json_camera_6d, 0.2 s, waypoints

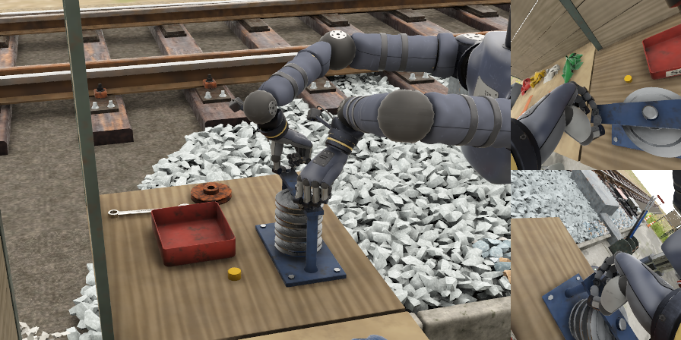R 78 5 1790, 1 90 43, 74 -29 61, 6, tips 17 30 107, 18 60 109, 7 44 74, -10 40 66, -21 39 60. L 124 82 1621, 1 90 43, 74 -30 61, 6, tips 18 -31 107, 18 -60 109, 7 -44 74, -10 -40 66, -22 -39 60. Base. Camera 929, -1 -91 -42
{"right": {"position": [0.078, 0.005, 1.790], "rotation": [-0.677, -0.312, 0.667, 0.736, -0.293, 0.610], "gripper": 0.006, "thumb": [0.017, 0.030, 0.107], "index": [0.018, 0.060, 0.109], "middle": [0.007, 0.044, 0.074], "ring": [-0.010, 0.040, 0.066], "little": [-0.021, 0.039, 0.060]}, "left": {"position": [0.124, 0.082, 1.621], "rotation": [-0.677, -0.309, 0.668, 0.736, -0.296, 0.609], "gripper": 0.006, "thumb": [0.018, -0.031, 0.107], "index": [0.018, -0.060, 0.109], "middle": [0.007, -0.044, 0.074], "ring": [-0.010, -0.040, 0.066], "little": [-0.022, -0.039, 0.060]}, "base": [0.000, 0.000, 0.000]}

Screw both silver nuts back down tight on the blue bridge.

{"right": {"position": [0.078, 0.005, 1.790], "rotation": [-0.471, -0.367, 0.802, 0.882, -0.205, 0.424], "gripper": 0.000, "thumb": [0.018, 0.038, 0.103], "index": [0.020, 0.052, 0.104], "middle": [0.007, 0.044, 0.071], "ring": [-0.010, 0.040, 0.063], "little": [-0.020, 0.039, 0.057]}, "left": {"position": [0.123, 0.083, 1.621], "rotation": [-0.471, -0.372, 0.800, 0.882, -0.209, 0.422], "gripper": 0.000, "thumb": [0.019, -0.037, 0.103], "index": [0.020, -0.052, 0.104], "middle": [0.007, -0.044, 0.072], "ring": [-0.010, -0.040, 0.063], "little": [-0.021, -0.039, 0.058]}, "base": [0.000, 0.000, 0.001]}
